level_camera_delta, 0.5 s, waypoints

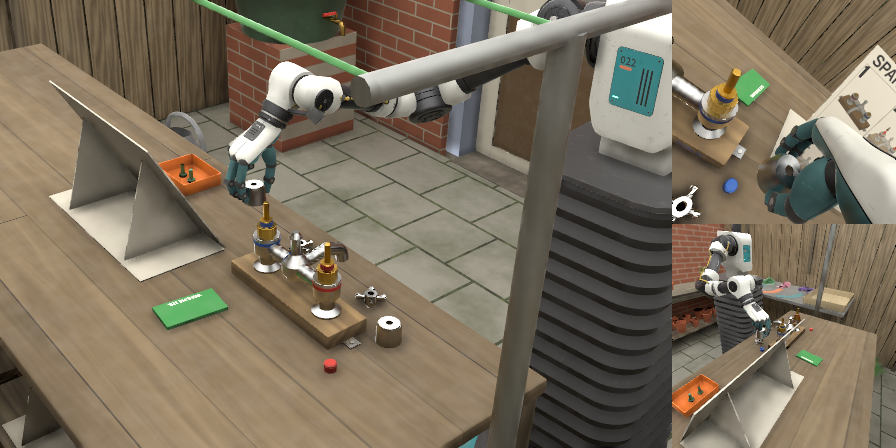R -143 821 1505, 0 100 0, -78 0 -63, 39, tips 15 20 124, 24 74 125, 6 74 125, -9 41 57, -22 41 52. Base. Camera 949, 1 51 86, 100 -2 0

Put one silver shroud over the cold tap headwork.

R525420408500500500485t501515498i499492499m500493498r499502499l500500500 B500500499
